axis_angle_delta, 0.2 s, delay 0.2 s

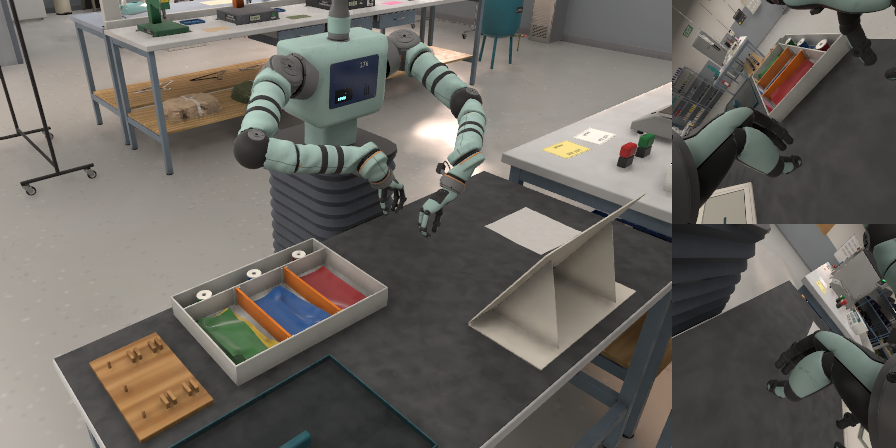R 354 -105 119, 0 0 -100, 2 100 0, 18, tips 12 24 104, 18 54 105, 3 55 105. L 500 -109 119, 0 0 -100, 2 100 0, 18, tips 13 -24 104, 18 -54 106, 3 -54 105. Base. Camera 1292 -1103 856, -66 56 -50, 65 76 0

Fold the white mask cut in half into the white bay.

right position: 0.0 0.0 0.0; rotation: 0.99 -0.11 0.05 0.1; gripper: 1.8; thumb: 0.0 0.0 0.0; index: 0.1 -0.1 0.0; middle: 0.0 0.0 0.0
left position: 0.0 0.0 0.0; rotation: 0.95 0.30 -0.02 0.1; thumb: 0.0 0.0 0.0; index: 0.0 0.0 0.0; middle: 0.0 -0.1 0.1
base: 0.2 8.2 0.0
